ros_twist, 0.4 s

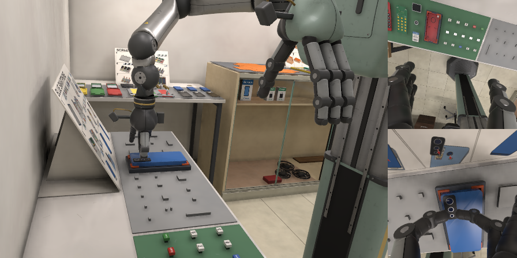R 481 -291 907, 0 0 -100, -20 -98 0, 9, tips 0 -14 130, 23 103 129, 0 12 131, -23 98 134. L 410 197 1190, 0 0 -100, 0 -100 0, 126, tips 0 76 145, 23 -74 147, 0 -74 147, -23 -74 147. Base. Camera 769 556 1282, -45 -84 -30, -89 44 9

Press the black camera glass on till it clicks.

right_twist: {linear: {x: -0.079, y: -0.088, z: 0.094}, angular: {x: 0.00, y: -0.01, z: -1.07}}
right_gripper: {position: 0.040}
right_thumb: {thumb_x: 0.000, thumb_y: -0.031, thumb_z: -0.005}
right_index: {index_x: 0.000, index_y: 0.000, index_z: 0.000}
right_middle: {middle_x: 0.000, middle_y: 0.032, middle_z: -0.005}
right_ring: {ring_x: 0.000, ring_y: 0.000, ring_z: 0.000}
left_twist: {linear: {x: -0.003, y: 0.000, z: 0.001}, angular: {x: 0.00, y: 0.00, z: 0.00}}
left_gripper: {position: 0.126}
left_thumb: {thumb_x: 0.000, thumb_y: 0.000, thumb_z: 0.000}
left_index: {index_x: 0.000, index_y: 0.000, index_z: 0.000}
left_middle: {middle_x: 0.000, middle_y: 0.000, middle_z: 0.000}
left_ring: {ring_x: 0.000, ring_y: 0.000, ring_z: 0.000}
cmd_vel: {linear: {x: 0.000, y: 0.000}, angular: {z: 0.000}}
